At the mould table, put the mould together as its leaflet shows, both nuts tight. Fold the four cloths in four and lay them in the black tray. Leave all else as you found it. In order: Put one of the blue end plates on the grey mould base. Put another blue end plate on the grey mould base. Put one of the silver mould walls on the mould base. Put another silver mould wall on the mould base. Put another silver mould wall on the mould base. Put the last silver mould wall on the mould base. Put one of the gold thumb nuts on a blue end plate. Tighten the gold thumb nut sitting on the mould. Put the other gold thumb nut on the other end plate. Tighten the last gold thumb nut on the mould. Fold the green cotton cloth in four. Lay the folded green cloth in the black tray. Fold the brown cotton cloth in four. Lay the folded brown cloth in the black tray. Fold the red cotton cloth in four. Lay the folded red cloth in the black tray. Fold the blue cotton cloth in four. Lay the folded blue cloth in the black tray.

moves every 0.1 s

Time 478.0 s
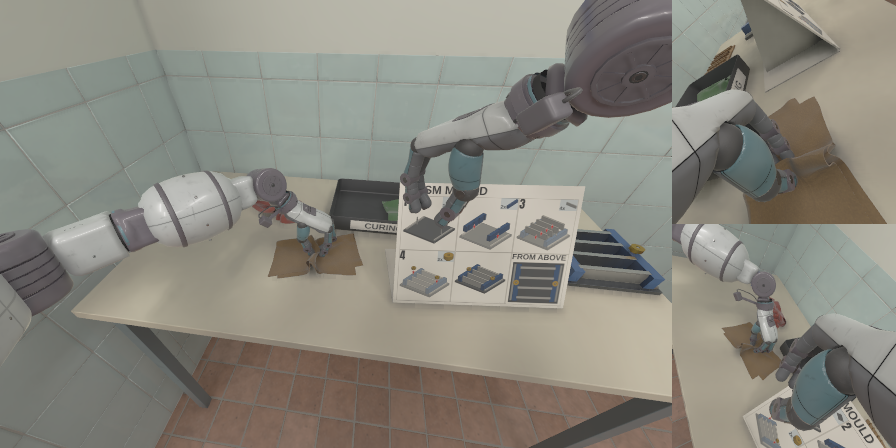C540 R536561331500600500445500583024t521535654i530580655m506580655e654509257 L487640387500600500401500489009t521459654i530430655m506429655e378578311 E506540

Lt500494499i500508499m500506499
Lm500505500
Lt500495500m500505500
Lt500499500i500501499m500505500
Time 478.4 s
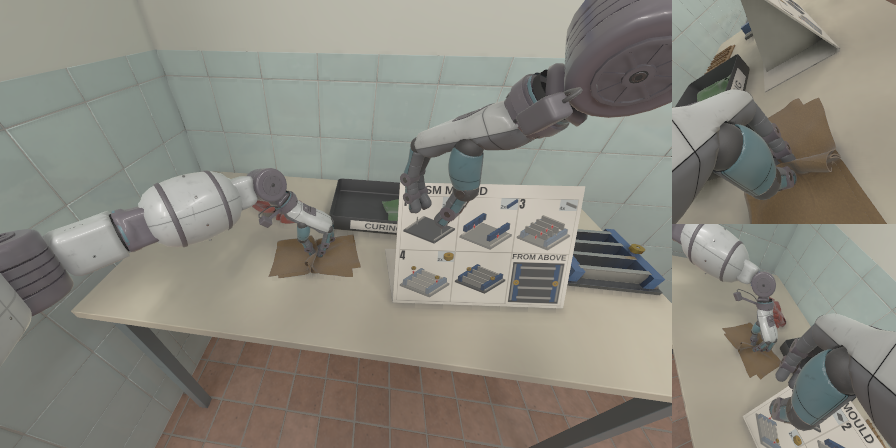C540 R536561331500600500445500583024t521535654i530580655m506580655e654509257 L487641387500600500401500489001t521457654i530435655m506435655e378578311 E506540

Lt500494498i500506498m500502499
Lt501483495i499513496m501505498
Lt503474491i499519493m501507496
Lt503471489i499521491m501508495
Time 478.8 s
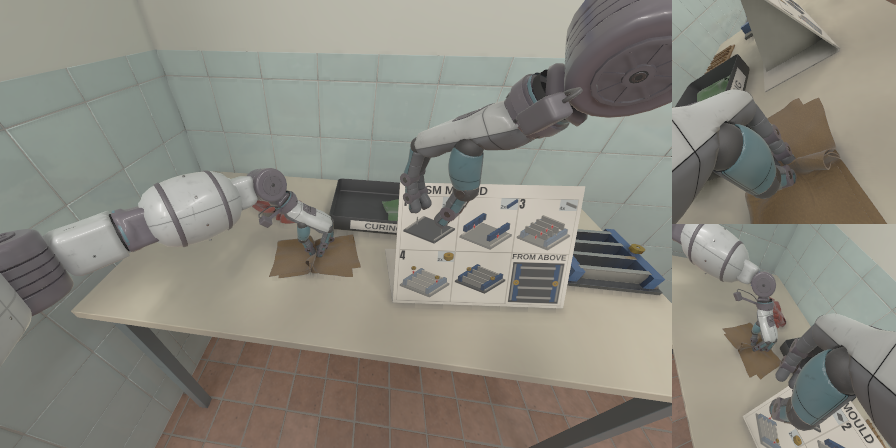C540 R536561331500600500445500583024t521535654i530580655m506580655e654509257 L487640387500600500401500489000t522455653i530436655m506437655e378577311 E506540

Lt503471489i498521491m500509495
hold
Lm501508496
hold
